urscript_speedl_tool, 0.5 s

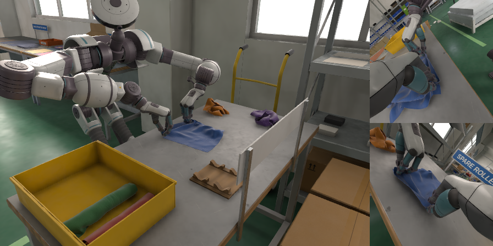R -92 584 1161, 20 98 -3, 97 -20 -15, 0, tips 21 48 154, 32 62 155, 6 60 153. L 20 586 1310, 0 100 0, 59 0 81, 0, tips 22 -47 154, 33 -64 155, 5 -58 154. Base. Camera 1465, 0 42 91, 100 -1 0

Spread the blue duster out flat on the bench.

speedl(in_tool([0.003, -0.007, 0.013, 0.00, 0.00, 0.00]), a=5) # right
rq_move(255) # right
set_thumb([0.000, 0.000, 0.000]) # right
set_index([0.000, 0.000, 0.000]) # right
set_middle([0.000, 0.000, 0.000]) # right
speedl(in_tool([0.003, 0.000, 0.020, 0.00, 0.00, 0.00]), a=5) # left
rq_move(255) # left
set_thumb([0.000, 0.000, 0.000]) # left
set_index([0.000, 0.000, 0.000]) # left
set_middle([0.000, 0.000, 0.000]) # left
set_base([0.000, 0.000, 0.000])
